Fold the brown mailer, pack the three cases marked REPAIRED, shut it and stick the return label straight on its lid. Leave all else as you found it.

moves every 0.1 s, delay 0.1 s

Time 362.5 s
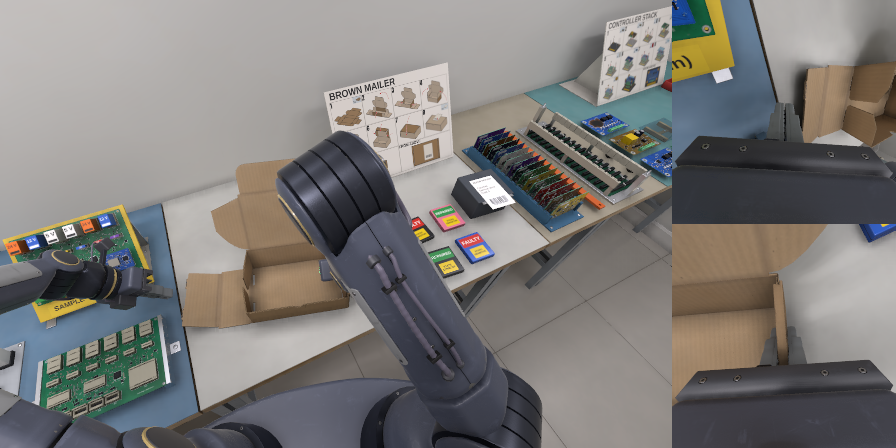C552 R504680355491585552598500518009e503555302 L403677334546585525586450509001e382569266 E490552

R502506499499500500500
R502508499
R502512499
R502514499
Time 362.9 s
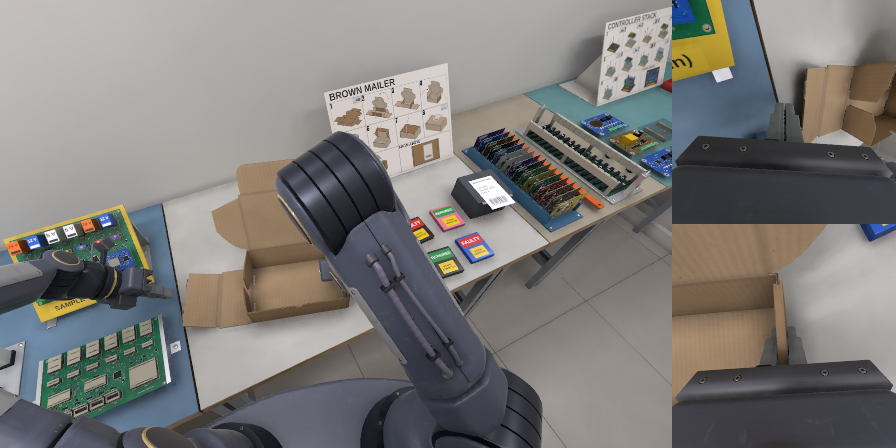C552 R505680356491585552598500518009e503556303 L403677334546585525586450509001e382569267 E490552

R502516499
R502518499
R502519499
R502518499499500500500
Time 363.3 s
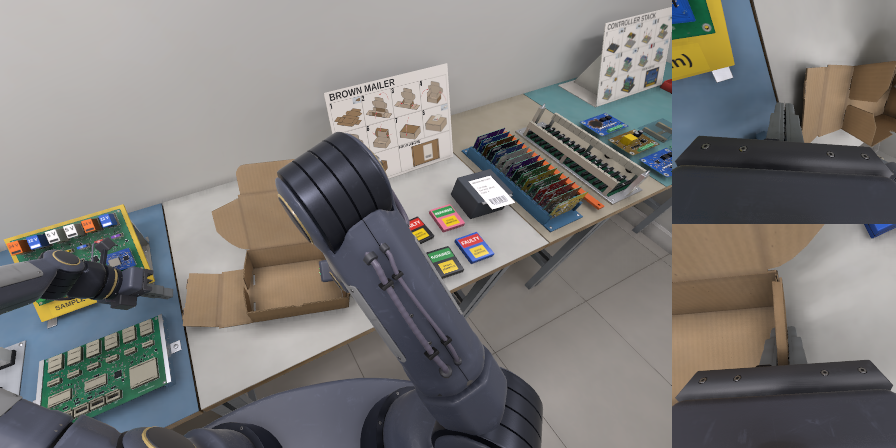C552 R505682356491585551598500518009e502557304 L403677334546585525586450509001e382569267 E490552

hold
hold
hold
hold
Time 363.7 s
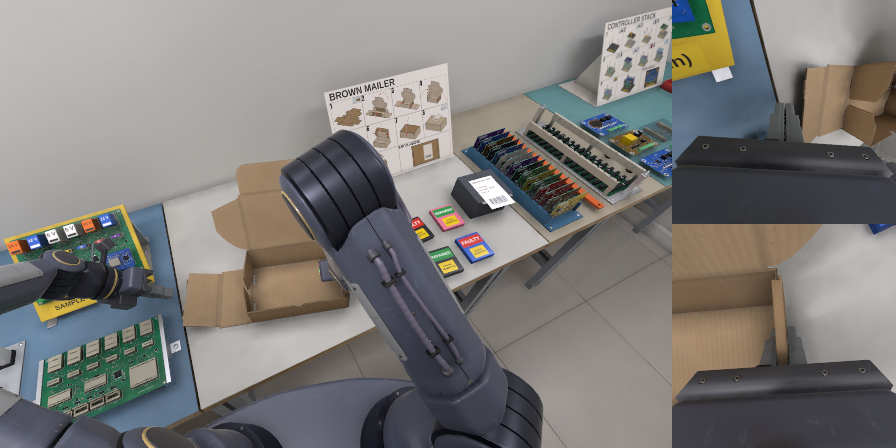C552 R505682356491586550598500517009e503557305 L403677334546585525586450509001e382569267 E490552

hold
hold
hold
hold
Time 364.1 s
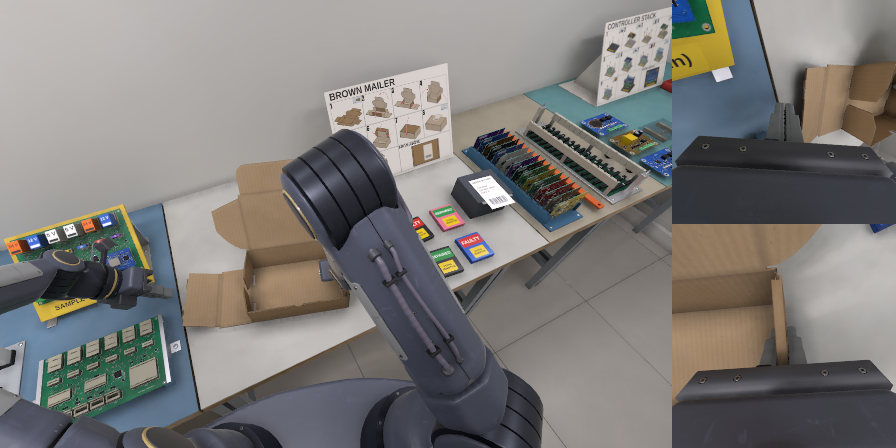C552 R505682356491587549599500517009e504557305 L403677334546585525586450509001e382569267 E490552

hold
hold
R502509501
R502503501503500500500
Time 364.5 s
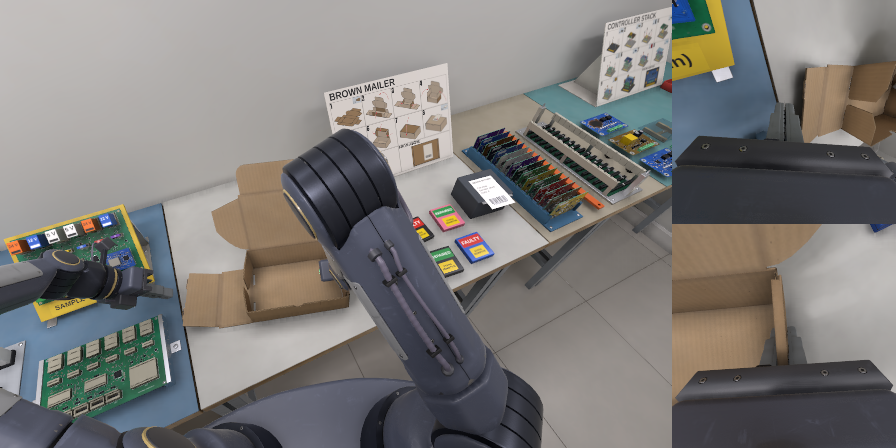C552 R505682355491587549599500517009e504557305 L403677334546585525586450509001e382569267 E490552

R503499501503500496500
R503495502504500493500
R503495501505500490507
R505498500504500488500
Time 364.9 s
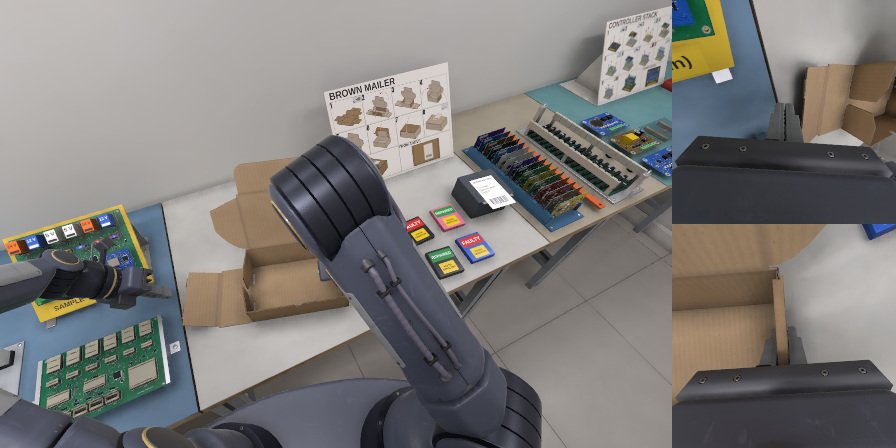C552 R505680355495586550598495518010e501556301 L403677334546585525586450509001e382569266 E490552

R505500501504501489507
R504502501504501491507
R503505500503501494507
R503509500502501496507
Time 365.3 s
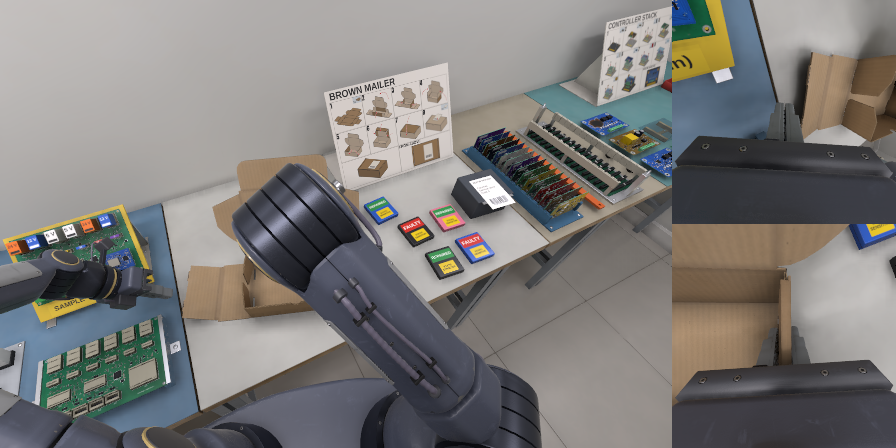C552 R506680355502585552597486519015e494558294 L403677334546585525586450509001e382569266 E490552

R503510500502501497507
R503511500
R503512500504501497507
R503515500
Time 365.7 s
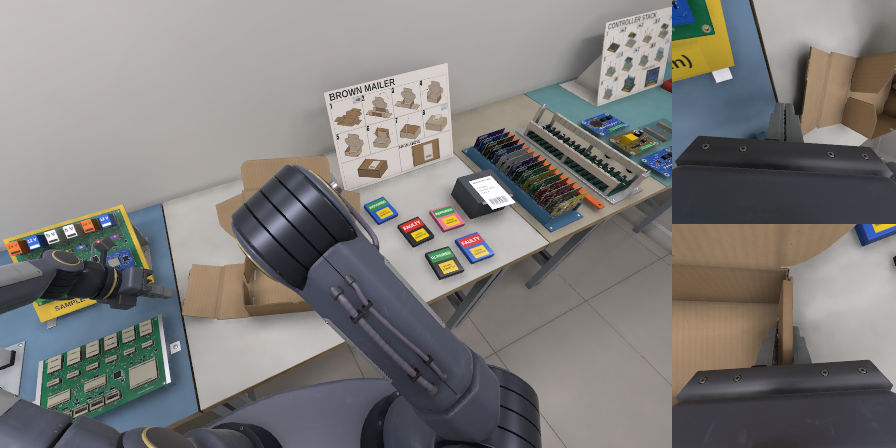C552 R506682356503586551597486519017e493560296 L403677334546585525586450509001e382569267 E490552

hold
hold
hold
hold
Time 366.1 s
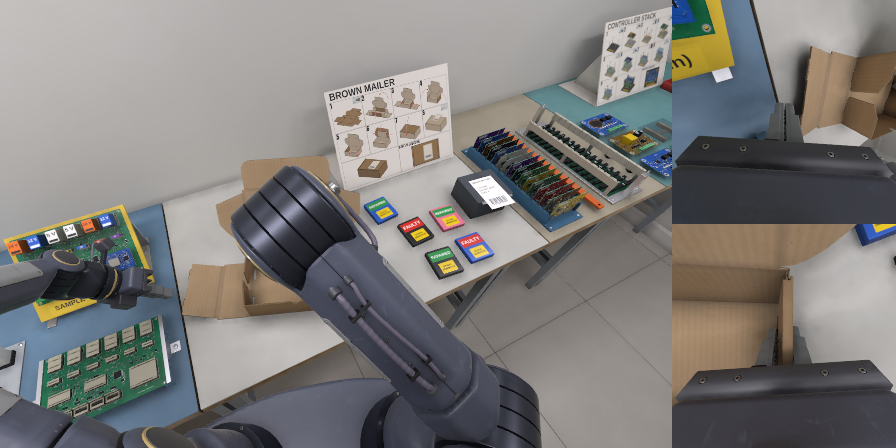C552 R505682356503586551597485519017e493560296 L403677334546585525586450509001e382569267 E490552

R503515499
R503517499
R503518499
R503519500
